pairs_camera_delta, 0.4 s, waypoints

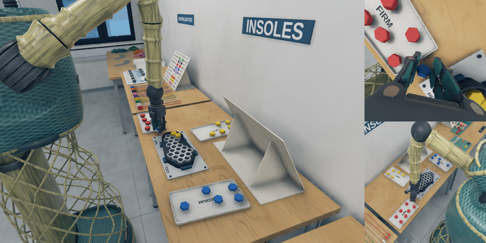R -132 30 1224, 2 77 63, 85 32 -42, 32. Base. Camera 641, -4 -88 -47

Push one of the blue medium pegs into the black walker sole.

position x=+21 y=-43 z=+2 rotation rx=+9.4 ry=+9.9 rz=-6.5 grip=-14 | base forward=+0 left=+0 turn_left=+0.0
